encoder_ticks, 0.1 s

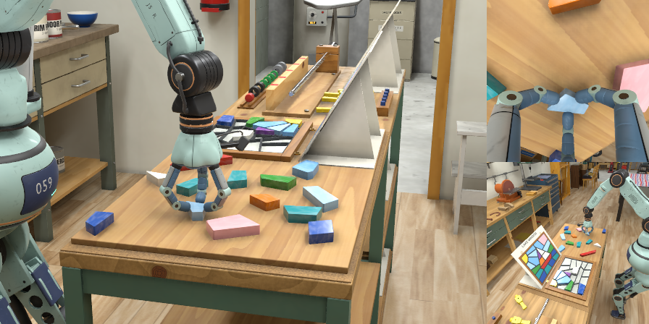R joints 16 35 105 3 33 63, 458 -138 24, 0 0 -100, 14 -99 0, 28, tips 0 -22 131, 20 9 132, -19 11 132. Torso joints 289. Base. Camera 855 -1368 519, -23 93 -30, 97 25 0
2230,2450,3243,2087,2420,2769,28,0,-22,131,20,9,132,-19,11,132,289,0,0,2048

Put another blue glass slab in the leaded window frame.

2224,2434,3250,2084,2429,2778,13,0,-15,127,6,6,124,-7,4,124,289,0,0,2048
